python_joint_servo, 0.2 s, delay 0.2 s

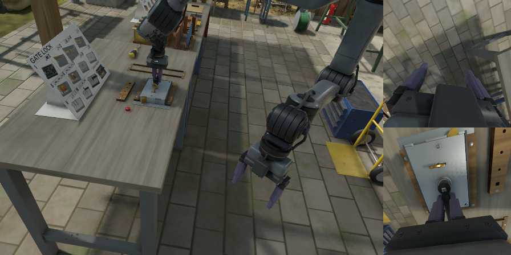R joints 45 3 128 91 56 -46 -41, 97 -505 70, 0 0 -100, 58 -81 0, 17. L joints -5 0 1 106 2 -91 -3, 440 253 216, 18 0 -98, 0 -100 0, 94. Torso joints 737. Base. Camera 892 382 761, -60 -48 -64, -68 73 10
right.servo_j([0.785, 0.045, 2.234, 1.594, 0.973, -0.799, -0.709])
right.gripper.move(0.017)
left.servo_j([-0.082, -0.005, 0.013, 1.854, 0.040, -1.595, -0.054])
left.gripper.move(0.094)
torso.move(0.737)
base.move(0.000, 0.000, 0.000)

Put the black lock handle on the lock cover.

right.gripper.move(0.028)
